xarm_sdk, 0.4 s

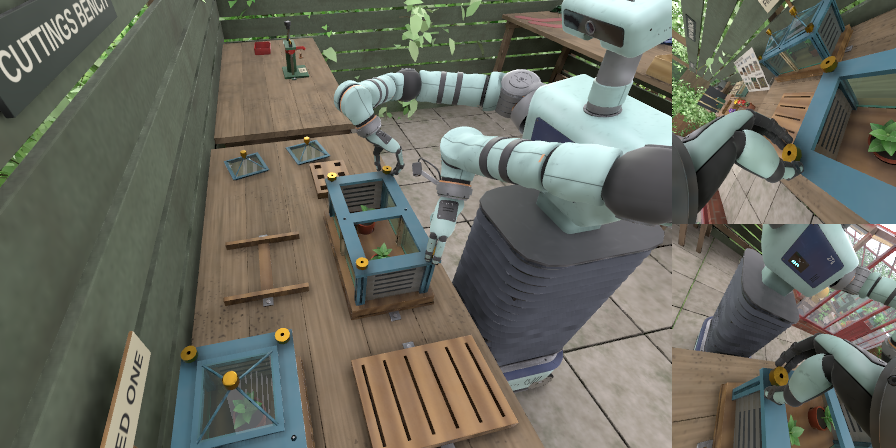R 480 -151 167, -1 0 -100, -79 62 1, 28, tips 12 19 105, 20 60 106, 5 59 105. L 481 151 170, 0 0 -100, -48 -88 0, 27, tips 13 -20 105, 20 -60 106, 6 -60 106. Base. Camera 766 566 690, -14 -71 -69, -98 21 -1
right.set_servo_cartesian([480.4, -150.9, 166.6, 179.6, -0.3, -128.3])
right.set_gripper_position(295)
right.move_thumb(12.4, 19.0, 104.8)
right.move_index(20.0, 60.2, 105.6)
right.move_middle(5.2, 58.9, 104.9)
left.set_servo_cartesian([480.5, 151.1, 169.6, 179.8, -0.1, -28.4])
left.set_gripper_position(288)
left.move_thumb(13.1, -19.9, 104.6)
left.move_index(19.6, -59.5, 105.6)
left.move_middle(5.6, -60.0, 105.9)
base.move(0.0, 0.0, 0.0)

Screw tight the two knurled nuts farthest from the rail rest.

right.set_servo_cartesian([481.4, -149.7, 168.3, 180.1, 0.2, -75.6])
right.set_gripper_position(289)
right.move_thumb(12.5, 19.3, 104.9)
right.move_index(20.0, 59.2, 105.5)
right.move_middle(5.2, 58.7, 105.0)
left.set_servo_cartesian([481.1, 151.1, 168.9, 179.8, 0.0, 24.7])
left.set_gripper_position(291)
left.move_thumb(13.2, -19.7, 104.6)
left.move_index(19.1, -59.7, 105.6)
left.move_middle(5.6, -59.0, 105.9)
